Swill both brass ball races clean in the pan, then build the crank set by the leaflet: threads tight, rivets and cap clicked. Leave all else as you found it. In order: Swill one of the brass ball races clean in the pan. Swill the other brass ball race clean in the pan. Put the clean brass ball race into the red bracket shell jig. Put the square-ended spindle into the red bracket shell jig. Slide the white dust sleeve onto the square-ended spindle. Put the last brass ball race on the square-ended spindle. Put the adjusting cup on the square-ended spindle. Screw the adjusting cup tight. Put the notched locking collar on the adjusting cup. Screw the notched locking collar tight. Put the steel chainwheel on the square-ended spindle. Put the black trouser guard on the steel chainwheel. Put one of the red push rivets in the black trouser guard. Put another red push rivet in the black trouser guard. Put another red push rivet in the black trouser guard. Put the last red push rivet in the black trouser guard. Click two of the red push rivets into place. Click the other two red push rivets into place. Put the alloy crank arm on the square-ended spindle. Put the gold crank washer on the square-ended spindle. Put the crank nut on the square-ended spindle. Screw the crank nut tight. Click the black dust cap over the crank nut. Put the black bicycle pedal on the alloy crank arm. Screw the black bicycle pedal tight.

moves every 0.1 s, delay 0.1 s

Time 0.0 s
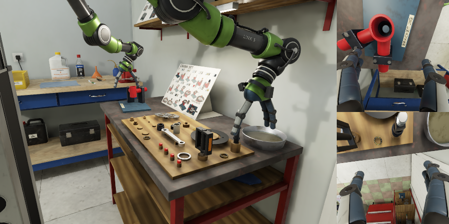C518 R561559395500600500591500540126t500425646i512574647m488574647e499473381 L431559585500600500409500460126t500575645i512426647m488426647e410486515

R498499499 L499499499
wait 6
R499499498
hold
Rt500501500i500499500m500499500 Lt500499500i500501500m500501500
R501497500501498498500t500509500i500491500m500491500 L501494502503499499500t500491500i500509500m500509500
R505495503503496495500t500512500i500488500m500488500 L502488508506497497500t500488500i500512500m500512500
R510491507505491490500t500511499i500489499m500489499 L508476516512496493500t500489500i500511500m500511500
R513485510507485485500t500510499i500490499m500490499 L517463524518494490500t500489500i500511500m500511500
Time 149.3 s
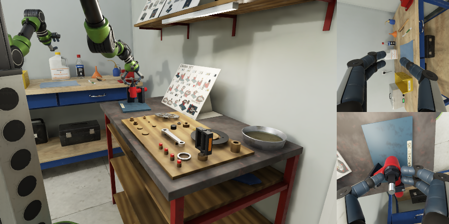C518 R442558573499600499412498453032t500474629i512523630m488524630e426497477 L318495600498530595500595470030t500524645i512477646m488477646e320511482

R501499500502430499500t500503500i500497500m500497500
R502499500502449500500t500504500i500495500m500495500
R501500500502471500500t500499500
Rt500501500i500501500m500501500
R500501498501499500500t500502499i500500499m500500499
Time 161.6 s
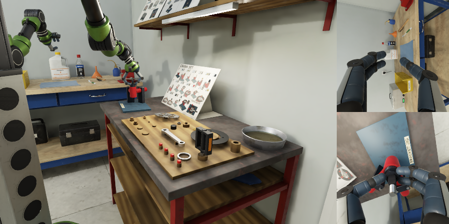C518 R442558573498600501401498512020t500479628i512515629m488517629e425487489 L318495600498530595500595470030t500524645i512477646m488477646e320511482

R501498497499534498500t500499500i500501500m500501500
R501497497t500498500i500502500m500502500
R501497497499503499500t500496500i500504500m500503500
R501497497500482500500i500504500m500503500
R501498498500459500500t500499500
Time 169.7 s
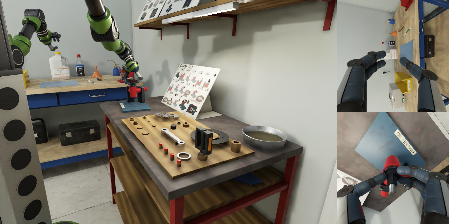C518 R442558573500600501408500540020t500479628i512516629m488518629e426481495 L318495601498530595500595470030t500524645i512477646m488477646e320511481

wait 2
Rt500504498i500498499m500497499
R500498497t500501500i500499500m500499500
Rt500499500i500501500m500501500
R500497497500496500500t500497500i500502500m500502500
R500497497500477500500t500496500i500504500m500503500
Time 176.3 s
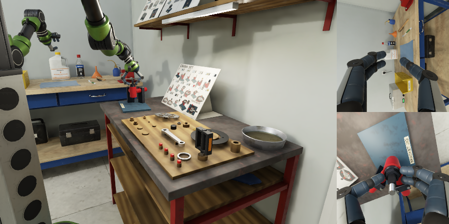C518 R442558573499600499403499476031t500475629i512523630m488524630e425493483 L318495600498530595500595470030t500524645i512477646m488477646e320511482

R502499499501438499500t500503501i500497501m500496500
R502499499501455499500t500504501i500496501
R501500499t500499501i500496501m500496501
R500501499501491500500t500498500i500495500m500496500
Rt500502499i500499500m500499500
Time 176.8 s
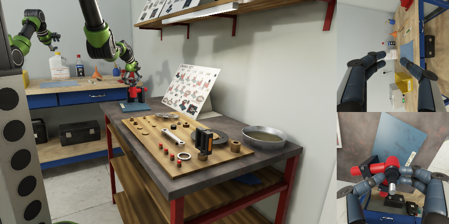C518 R442558573500600499432500427027t500475630i512519631m488519631e427500473 L318495600498530595500595470030t500524645i512477646m488477646e320511482

R500501499t500508497i500498498m500498498
R500501499501503500500t500512495i500495497m500495497
R500501498500520500500t500514492i500493496m500493496
R499500498500540500500t500512493
R499500498500557500500t500512494i500494498m500492497
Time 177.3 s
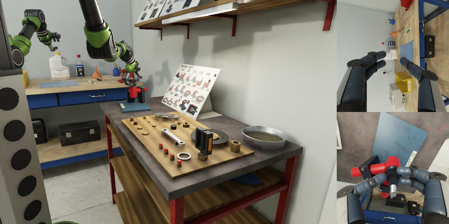C518 R443559573499600500421499439020t500480628i512515628m488518629e427498476 L318495600498530595500595470030t500524645i512477646m488477646e320511482

R499500498500564500500
R499500498500566499500t500511495
R500499498500563499500
R500499498499546498500
R501499498499526498500
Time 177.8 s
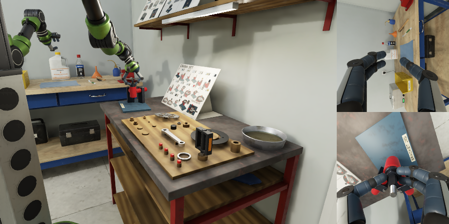C518 R442559573499600501402499519019t500480628i512516629m488518629e425486491 L318495600498530595500595470030t500524645i512477646m488477646e320511482

hold
hold
hold
R501500498500501500500
Rt500507497i500496498m500494497
Rm500494498
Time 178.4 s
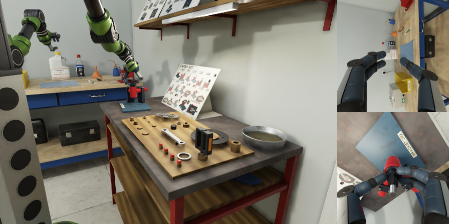C518 R442558573500600500404500528020t500480628i512516629m488518629e425483493 L318495600498530595500595470030t500524645i512477646m488477646e320511482

Rt500508496i500495498m500493497
Rt500504498i500497499m500496499
R500499498t500500499i500499500m500499500
Rt500499500i500501500m500501500
R500498498t500497500i500503500m500503500
Rt500497500i500505500m500504500
R500497498t500497500
R501497498500488500500t500499500i500505500m500503500
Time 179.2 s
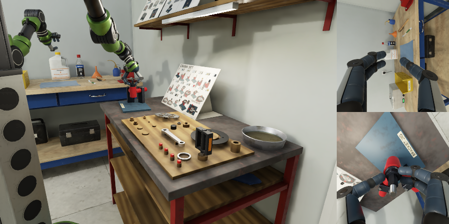C518 R442558573500600500404500528028t500476628i512520629m488522630e425484493 L318495601498530595500595470030t500524645i512477646m488477646e320511482

R501498499500468500500t500499501i500504501m500502501
R501498499501448500500
R500499499501436500500t500499501i500502501m500501501
R500498498501432500500
R501499498501431499500
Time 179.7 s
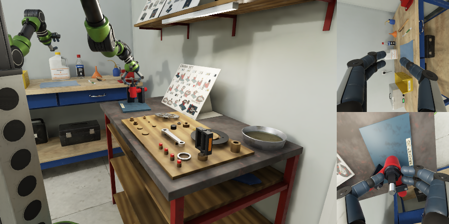C518 R442558573499600499407499464032t500475629i512524630m488524631e426495480 L318495600498530595500595470030t500524645i512477646m488477646e320511482

R502499499501443499500t500505500i500496500m500495500
R502500499502463499500
Rt500500499i500495500m500495500
R500501499t500498500i500496501m500495500
R499501499t500501500i500501501m500500499
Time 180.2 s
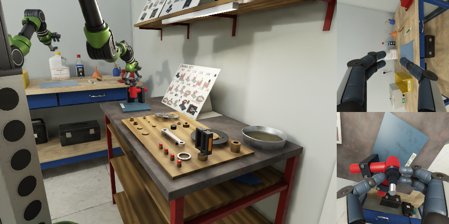C518 R443558573500600500437500423026t500476629i512519630m488518631e427500472 L318495600498530595500595470030t500524645i512477646m488477646e320511482

R499501499t500506498i500499499m500499499
R500501498500512500500t500510496i500497498m500497498
R500501498499532501500i500496497m500496498
R499501497499552501500t500509496i500496498m500495498
R499500498500564500500t500509496i500497499m500494498
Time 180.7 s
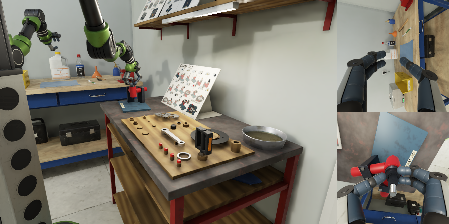C518 R443559573499600500419499442020t500479628i512516628m488518629e427498476 L318495600498530595500595470030t500524645i512477646m488477646e320511482

R499500498500569499500t500510495i500496499m500493497
R499500498500570499500t500511494i500496498m500492497
R500499497499559499500
R501499497499538498500
Rt500510495
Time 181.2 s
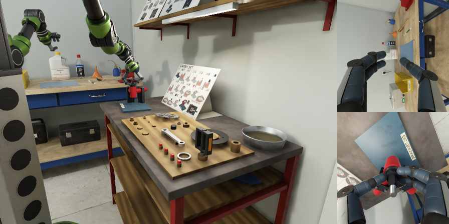C518 R442559573499600501403499523020t500480628i512516628m488518629e425485492 L318495600498530595500595470030t500524645i512477646m488477646e320511482

Rt500508496m500493497
Rt500509496m500492497
R500499498500501500500t500510495i500495498m500491496
Rt500511495i500494498m500490496
hold
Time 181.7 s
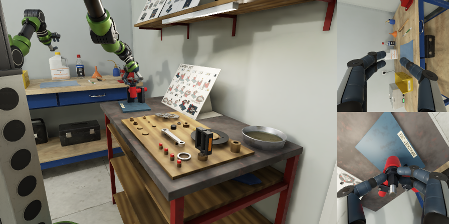C518 R442559573500600500404500528020t500480628i512516629m488518629e425484493 L318495600498530595500595470030t500524645i512477646m488477646e320511482

Rt500508496i500495498m500493497
Rt500503499i500498499m500497499
R500498498t500499500i500501500m500501500
Rt500498500i500502500m500502500
R500497498t500497500i500504500m500504500
Rt500497500i500504500
R501497498500496500500
R501498499500478500500i500504501m500502500
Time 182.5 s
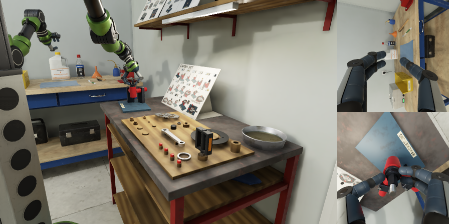C518 R442558573500600500404500527028t500476629i512520629m488522630e425484493 L318495600498530595500595470030t500524645i512477646m488477646e320511482

R501498499500457500500
R500499498500440500500t500499500i500503501m500502500
R500499498501432500500t500499501i500502501m500501501
R501499498501430499500
R502498499501434499500t500503501i500496501m500497501
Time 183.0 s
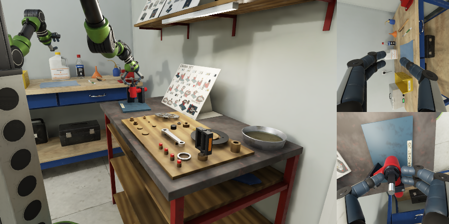C518 R442558573499600499411499454032t500475629i512524630m488524631e426496479 L318495600498530595500595470030t500524645i512477646m488477646e320511482

R502499499502452499500t500505500m500495500
R501500500t500503500i500495500m500495500
R500501499501490500500t500499500i500495500m500495500
R499501499t500502498i500499499m500499499
R499501499t500507497i500497498m500498498
